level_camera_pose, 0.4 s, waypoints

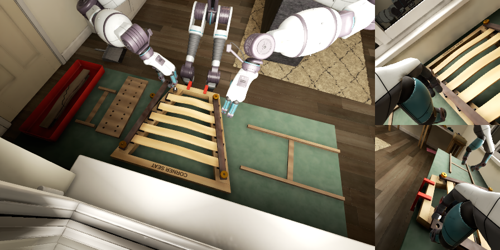R -79 704 635, 2 100 6, 89 1 -45, 20, tips 22 37 153, 33 78 154, 8 78 154. L 199 634 440, 0 100 0, 36 0 93, 36, tips 21 -29 153, 34 -86 154, 9 -86 154. Base. Camera 789, 3 88 48, 100 -3 0
R480676409502600506589501455020t500500500i500500500m500500500 L550659360500600500536500593036t500500500i500500500m500500500 B500500500

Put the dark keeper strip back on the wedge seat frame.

R490676403503600505583500445005t503525492i498487496m500487495 Lm500499500
